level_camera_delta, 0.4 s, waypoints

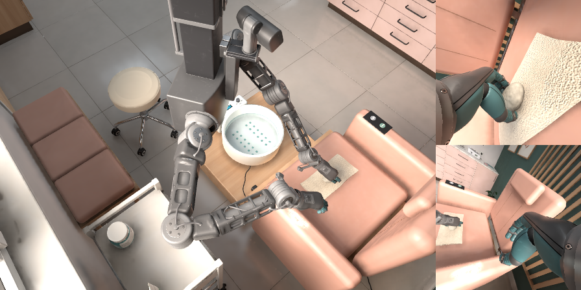R 334 1201 408, 18 98 1, 98 -18 4, 40, tips 15 19 124, 20 74 126, 4 75 125, -13 75 122. L 584 1610 710, 51 82 27, -61 12 79, 45, tips 14 -15 124, 24 -75 125, 6 -75 125, -10 -43 55. Base. Camera 1796, -1 87 49, 100 1 0

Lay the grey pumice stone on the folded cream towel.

R500500500500500500499t500500500i500500499m500500500r500500500 L500503500500500500485t501487498i500506499m500506498r500501501 B500500500
